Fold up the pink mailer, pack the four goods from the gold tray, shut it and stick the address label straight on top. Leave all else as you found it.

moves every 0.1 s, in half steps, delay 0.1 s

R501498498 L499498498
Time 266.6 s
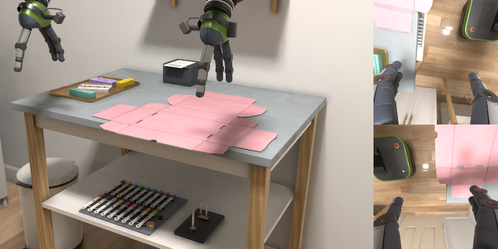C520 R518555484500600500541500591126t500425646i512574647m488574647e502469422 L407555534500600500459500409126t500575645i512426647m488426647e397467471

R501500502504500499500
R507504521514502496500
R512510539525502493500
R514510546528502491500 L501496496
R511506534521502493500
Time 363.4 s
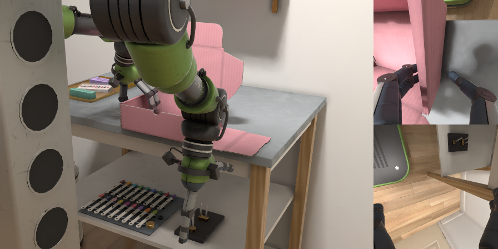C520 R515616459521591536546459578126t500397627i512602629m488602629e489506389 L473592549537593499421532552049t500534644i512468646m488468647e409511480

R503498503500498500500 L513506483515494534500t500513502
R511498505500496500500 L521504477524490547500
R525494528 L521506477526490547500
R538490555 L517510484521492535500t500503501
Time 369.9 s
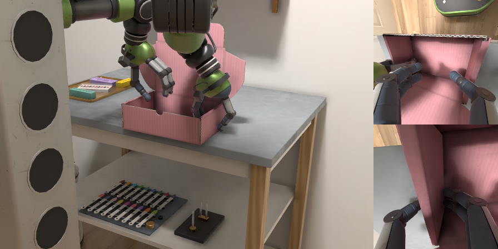C520 R522593523504598518411495546025t500479644i512522646m488521646e501510440 L485575531544589490425543551054t500536645i512465647m488466647e405512475

R505500497t500511496m500492498 L530510446470500452500
R503500497t500512496i500489497m500491498 L518504468482500470500
Rt500512496 L506502485
Rt500513496i500488497m500490497
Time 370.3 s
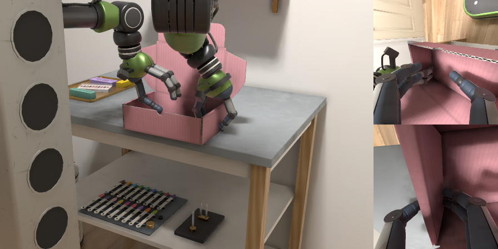C520 R522593523504598518411495546023t500480644i512520646m488519646e501510439 L490577522566571476442569542054t500536645i512465647m488466647e401512471

Rt500514495 L501500498501500498500
Rt500515494i500487496m500489496
hold
Rt500516494i500486495m500488496
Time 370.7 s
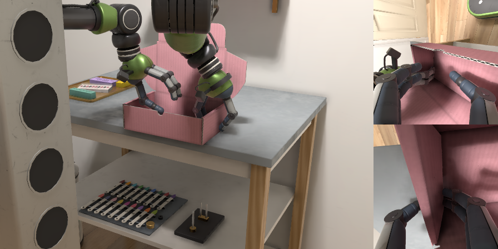C520 R523593523504598518411495546022t500480644i512520646m488519646e501510439 L491578522568569475443571542054t500536645i512465647m488466647e400512471

hold
hold
hold
hold
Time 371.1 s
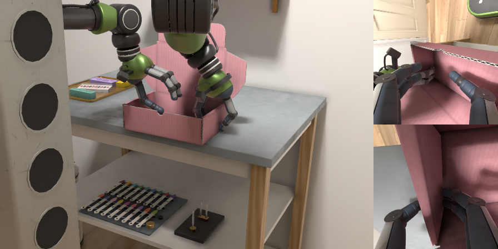C520 R523593523503598518411495546021t500480644i512519646m488519645e501510439 L491578522568569475443571542054t500536645i512465647m488466647e400512471

hold
Rt500514495i500488496m500490497
Rt500506498i500495499m500496499
Rt500499500i500501500m500501500
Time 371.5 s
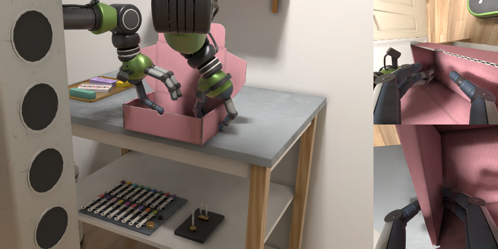C520 R523593523504598518411495546021t500481644i512519646m488519645e501510439 L491578522568569475443571542054t500536645i512465647m488466647e400512471

Rt500498500i500502500m500502500
Rt500498500i500503500m500503500
hold
Rt500499500i500501500m500501500
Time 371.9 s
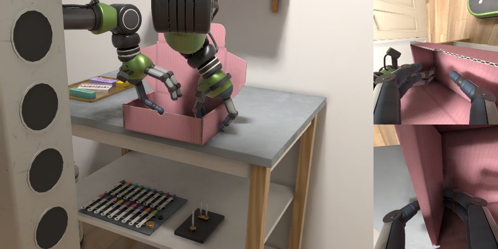C520 R523593523504598518411495546027t500478644i512522646m488521646e501510439 L491578522568569475443571542054t500536645i512465647m488466647e400512471

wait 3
Ri500499500
hold
hold
Rm500499500
hold
Ri500498500
R501500496i500498499
Rm500499499
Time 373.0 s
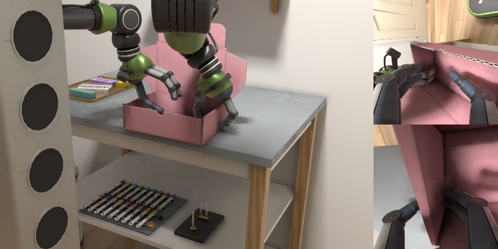C520 R523593523504598518411495546028t500477644i512523646m488522646e501510439 L491578522568569475443571542054t500536645i512465647m488466647e400512471

hold
R499500498
Rm500499500
hold
R499498498503498505500t500497501i500502501m500498501
R497496497508496515500i500503501
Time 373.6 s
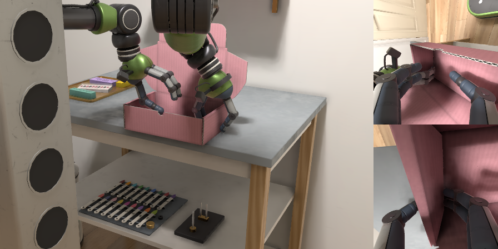C520 R523593523504598518411495546028t500476644i512522645m488522645e501510439 L491578522568569475443571542054t500536645i512465647m488466647e400512471

R497494497509496519500t500506499i500496500m500497500
R496498499505498506500t500518494i500487496m500488496
R498502499496500491500t500528488i500479493m500481492
R500504500494502486500t500523489m500481492
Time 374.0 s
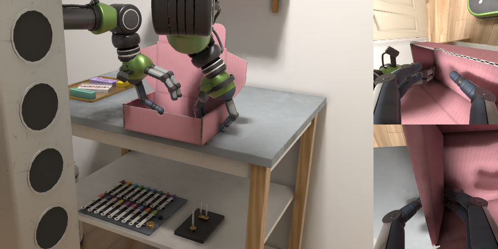C520 R522593522496598521411487544024t500479644i512521646m488520646e501510436 L491578522568569475443571542054t500536645i512465647m488466647e400512471

R502502501495502488500t500523490i500480493m500480492
R503500497i500482494m500481493
R506498495m500484494
R506498493t500521491i500486496m500485495
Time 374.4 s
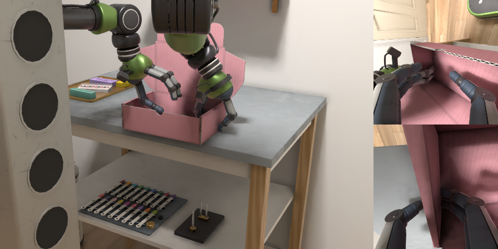C520 R522594523503598518411494545013t500484643i512514643m488513643e501510438 L491578522568569475443571542054t500536645i512465647m488466647e400512471

R506498495
R506498495t500517492i500488497m500487496
R506498495t500518492i500487496m500485495
R506498495t500518491
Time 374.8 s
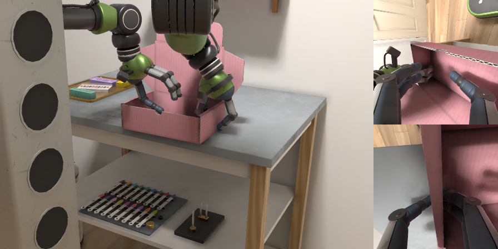C520 R523593522503598518411494545004t500489642i512510643m488510643e501510438 L491578522568569475443571542054t500536645i512465647m488466647e400512471

R506500495t500520490i500487495
Ri500486495m500484493
hold
hold
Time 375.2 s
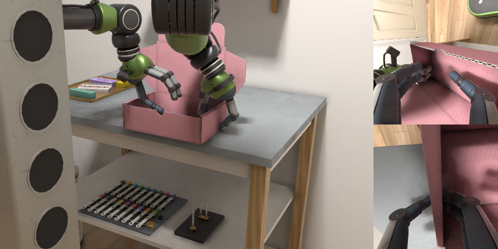C520 R524593521503598518411494545003t500489642i512510644m488509644e501510437 L491578522568569475443571542054t500536645i512465647m488466647e400512471

hold
Rt500519491i500488495m500487494 L518502489
Rt500514494i500492497m500491496 L536504477
Rt500510496i500495499m500494498 L553508469
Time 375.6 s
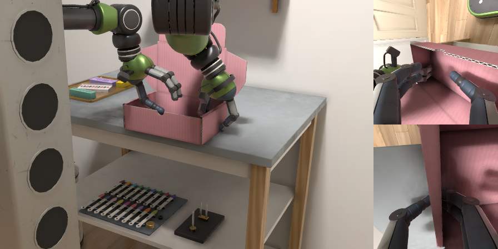C520 R524594521503598518411494545004t500489643i512509644m488509644e501510437 L492578521568569475443571542054t500536645i512465647m488466647e400512471

R501498498499500502500t500508498i500497500m500495499 L558508465
R501496498507498512500t500506498i500498500m500496499 L558510465
R503496497513494527500t500505499i500499500 L558508465
R506496493520492537500t500504498m500496498 L553512469500502500500
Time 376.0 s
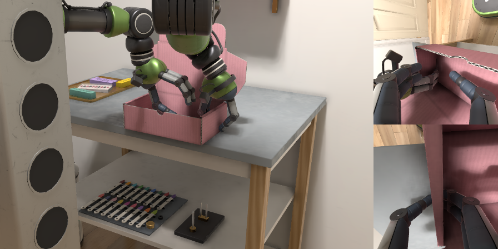C520 R524593521500598519411491545005t500488644i512511645m488510645e501510437 L501579516568569475443571542054t500536645i512465647m488466647e403512473

R506494493522492540500t500503499m500497499 L546514472
R506494495516494530500t500504499i500497499m500495499 L535516479
Rt500503500 L523518486
L510520493
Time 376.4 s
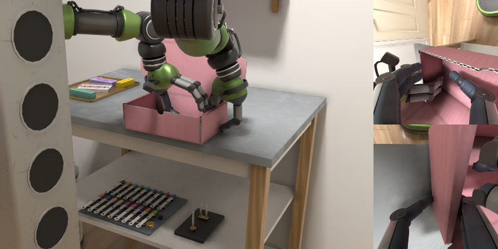C520 R525593521480594529413470539006t500488644i512512646m488511646e502511431 L508582512568569475443571542054t500536645i512465647m488466647e407512476

L498524499
Rt500503499 L491528502
L486530504
Ri500497499m500496498 L487526502i500505500
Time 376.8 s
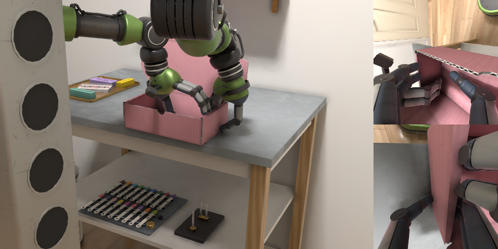C520 R525593521479593529413468539006t500488645i512512646m488511646e502511431 L509585512568568474444572542058t500536645i512459646m488462647e409511477

Rt500505499i500496499m500495498 L490522499i500509500
Li500513500m500508499
Li500516500m500511499
Li500519500m500513499
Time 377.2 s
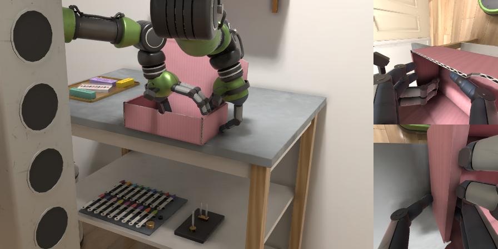C520 R525593521479593529413468539007t500487645i512511646m488511646e502511431 L508586513569567474445573541063t500536645i512454646m488457647e409511477

Li500521499m500514498
Li500523499m500515498
Li500525499m500516498
Li500526498m500517498
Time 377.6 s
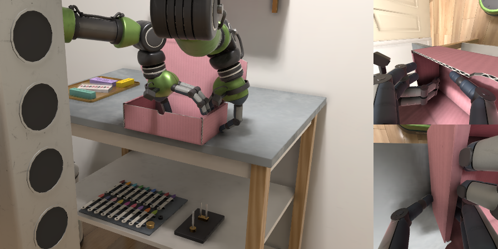C520 R525593521479593529413468539007t500487645i512511646m488511646e502511431 L508586513570567474446573541062t500536645i512456646m488459647e409511477

Li500527498m500517498
Li500528497m500517498
Li500529497m500518498
Li500530496m500518497
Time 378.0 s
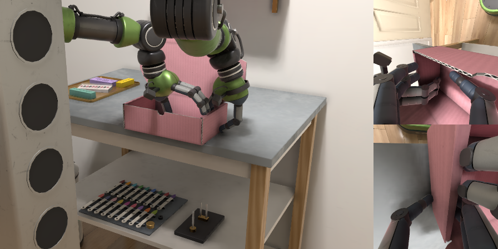C520 R525593521479593529413468539007t500487645i512511646m488511646e502511431 L508585513570566473446573541059t500536645i512458647m488461647e409511477

Li500531496m500518497
Li500531495m500518497
Li500532495
Li500532494m500518497
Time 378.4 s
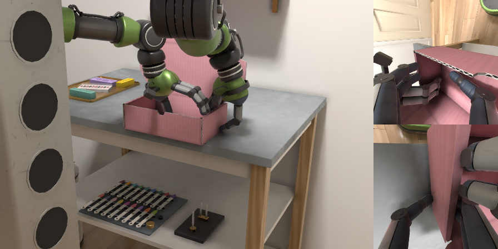C520 R525593521479593529413468539007t500487645i512511646m488511646e502511431 L509585513570566473446574541057t500536645i512460647m488464647e409511477

Li500533494
Li500534493
Li500534493
Li500535492m500517496
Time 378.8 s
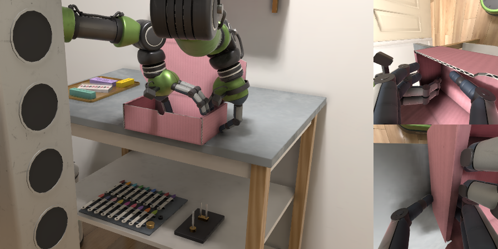C520 R525593521479593529413468539007t500487645i512512646m488511647e502511431 L509585513570566473447574541056t500536645i512461647m488465647e409511477

hold
Rt500507497i500495498m500492497 L490518497i500536491m500517496
Rt500512495i500491497m500489495 L490502497i500537491m500502500
Rt500513494i500490496m500487494 L486480498i500539491m500489503
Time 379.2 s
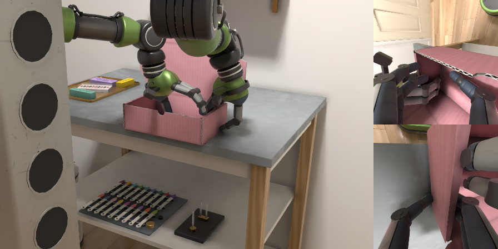C520 R525593521479593529413468539006t500488645i512511646m488511646e502511431 L508585513570566473446574541049t500536645i512460647m488480643e409511477

Rt500513494i500489496 L470450504i500539490m500486503
R499496498501500498500m500486494 L452432513508506507500i500530491
R494498498495502488500 L443430538524526509500i500485504
R494500500490504478500 L433454560541550518500i500472507
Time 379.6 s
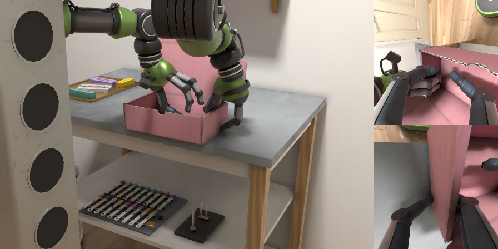C520 R525593521479593529413469539005t500489645i512511646m488510646e502511431 L504578514567569474444571543038t500536645i512495639m488467646e406512475

R493502502484506468500 L421472579554568528500i500473506
R496504505482508468500 L411482591558574538500m500499500
R503502511488506476500 L404482593556576543500i500493501
R509500519 L403482591551574548500
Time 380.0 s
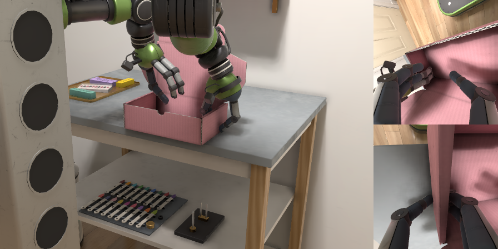C520 R525593521495597522411486543004t500488645i512510646m488509646e502511434 L491573526547585475457546577053t500536645i512467646m488466646e404512474

R514500523497502495500t500514494m500489495 L401480584541562552500
R516500525 L401478575535548552500
L399476569528538554500
R507500510 L403474563526538555500
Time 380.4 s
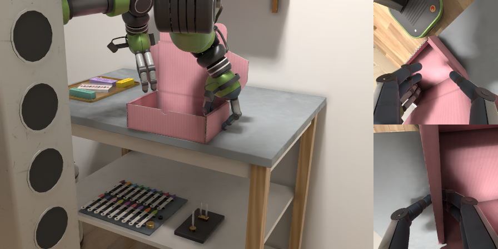C520 R527593525499598520411490545004t500488645i512509646m488509645e502510440 L475571540515598485478518596054t500536645i512465647m488465646e405512475

L418472560525550557500
L437474551521558556500
L463480535515548542500
hold
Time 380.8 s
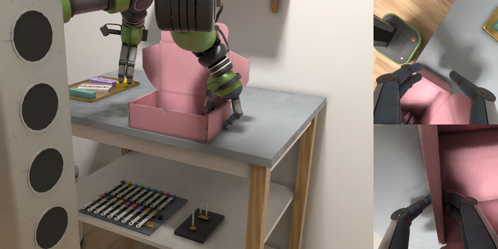C520 R527593526499598520411490545004t500488645i512509646m488509645e502509441 L461567549482598499502502600054t500536645i512465647m488465646e406512475

hold
hold
hold
hold
B503504500
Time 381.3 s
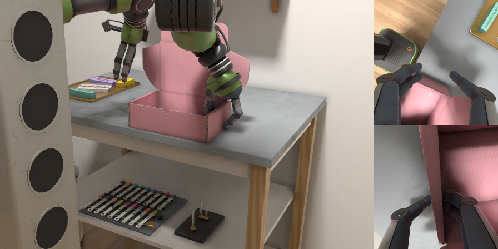C520 R527593526499598520411490545004t500488645i512509646m488509645e502509441 L460566551476597502510500600054t500536645i512465647m488465646e406512476

B510513500
B520525500
B529536500
B535543501
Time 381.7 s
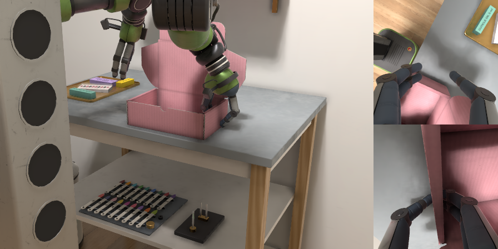C520 R525593532498598521411489545004t500488645i512509646m488509645e500509447 L457565557475597503510499600054t500536645i512465647m488465646e404512481

B537546501
B535544500
B529538500
B521527500
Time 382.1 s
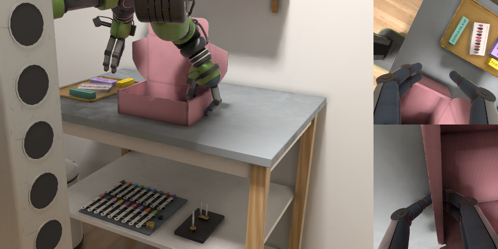C520 R515593557499598520411490545004t500488645i512509646m488509645e491509469 L447566582476597502509500600054t500536645i512465647m488465646e395512503

B511514500
hold
Rm500490496
hold
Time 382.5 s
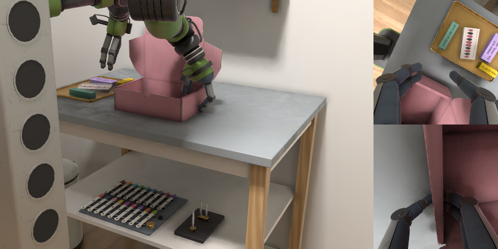C520 R512593562499598520411490545004t500488645i512509646m488509645e487509477 L444566587476597502509500600054t500536645i512465647m488465646e390512511

hold
hold
hold
hold
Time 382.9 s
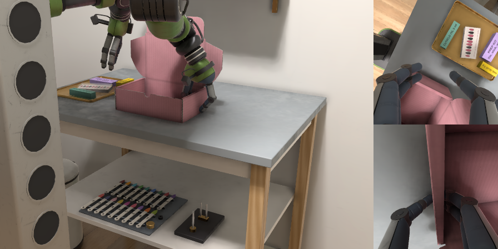C520 R512593562499598520411490545004t500488645i512509646m488509645e487509477 L445566587476597502509500600054t500536645i512465647m488465646e391512511

hold
hold
R501498498t500510496i500494498m500493498 L477512537t500505500i500495500m500495500
Rt500503499i500498499m500498499 L454528578t500507500i500493500m500493500
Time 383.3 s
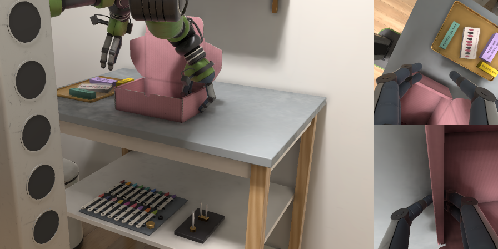C520 R512593562499598520411490545004t500488645i512509646m488509645e487509477 L444566587476597502509500600054t500536645i512465647m488465646e391512511

Rt500499500i500501500m500501500 L434540614
Rt500498500i500502500m500502500 L428544627i500496500m500496500
R500494500t500497500i500503500m500503500 L425544630
R499486498t500496500i500505500m500504500 L429542623502502499500
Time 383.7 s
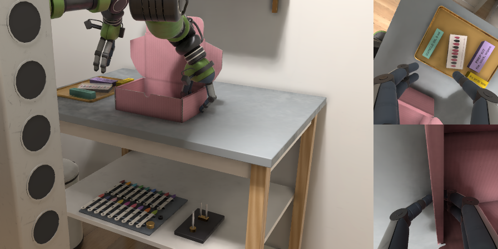C520 R512593562499598520411490545008t500486645i512511646m488511646e487509477 L435572604476597502509501600067t500542645i512459647m488459647e394511516

R499460498t500487500i500513500m500513500 L447530589
R499434496t500486500i500515501m500516501 L469516549
R499414498
R501408496503504503500i500507500
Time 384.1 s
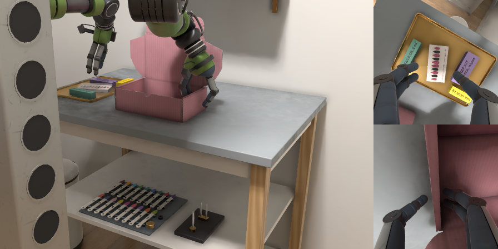C520 R512587562499598520411490545033t500473646i512524647m488524646e487510475 L427577618476597502510500599067t500543645i512458647m488458647e396510524

R509422490514520517500
R520442483526538533500i500502500
R527456479535554545500m500501500
R530458475539560553500
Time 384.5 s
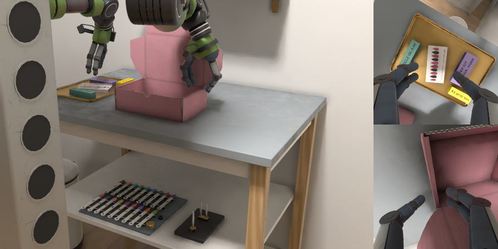C520 R514575561492596528419477554041t500470645i512528647m488528647e487510471 L427577618476597503510500599067t500543645i512458647m488458647e396510524

R530456475538564557500
R530454475535564558500
R531452473532562561500
R531448473530562563500
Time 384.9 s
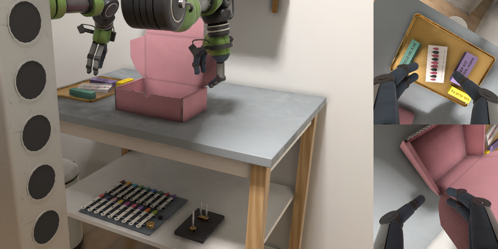C520 R518568558478583552453444568041t500470645i512529647m488529647e487511462 L427577618476597503510499599067t500543645i512458647m488458647e396510524

R533444474529560567500
R533440472528558569500 L498498499
R536436471527554572500
R536432469526550574500
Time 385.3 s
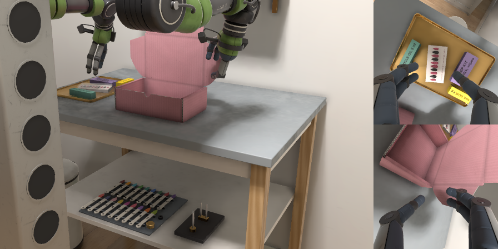C520 R523559554472564572500425566041t500470645i512529647m488529647e486512458 L427577618476597503510500599067t500543645i512458647m488458647e396510524

R538428469528544577500
R539428467526540574500
R528444475519526556500
R517466484511514532500
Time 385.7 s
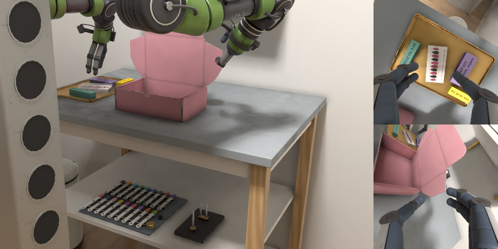C520 R529547550471540587546427550041t500470645i512529647m488529647e486512457 L427577618476597503510499599067t500543645i512458647m488458647e396510524

hold
hold
R498498499
hold
hold
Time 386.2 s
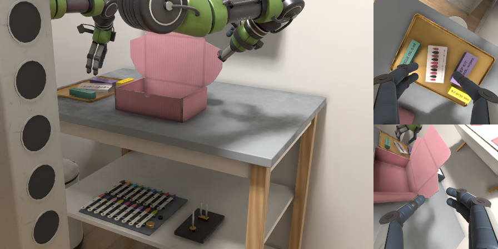C520 R531544549470535589555430545041t500470645i512529647m488529647e486512457 L427577618476597503510499599067t500543645i512458647m488458647e396510524

hold
R496500499
hold
hold
R498498499
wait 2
L494534498
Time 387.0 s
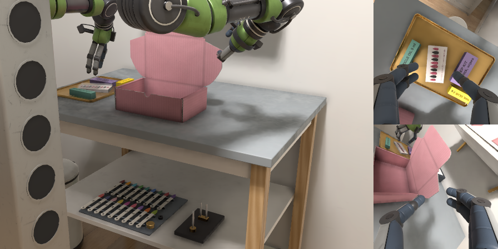C520 R531545549470535589555430546041t500470645i512529647m488529647e486512457 L427577618476597503510499599067t500543645i512458647m488458647e396510524

L488566499
L488582499
L490572499
L496554499500500500500
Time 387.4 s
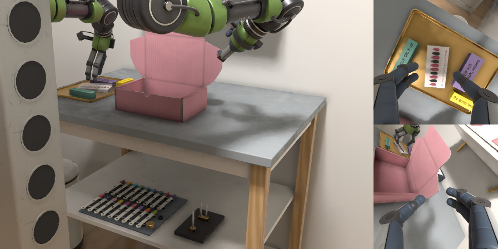C520 R531544549470535589555430546041t500470645i512529647m488529647e486512457 L426584618476597503510500599067t500543645i512458647m488458647e397510525

L499538498
hold
hold
hold
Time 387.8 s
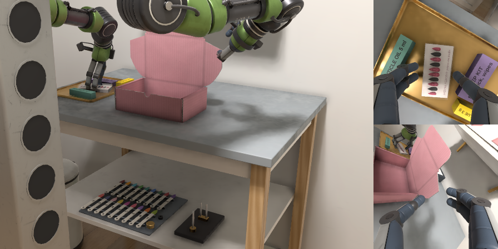C520 R531544549470535589555430546041t500470645i512529647m488529647e486512457 L425592618476597503510500599067t500543645i512458647m488458647e398509527

hold
L498500499t500496500i500504500m500504500
Lt500495500i500505500m500505500
Lt500495500i500505500m500505500
Lt500495500i500505500m500505500
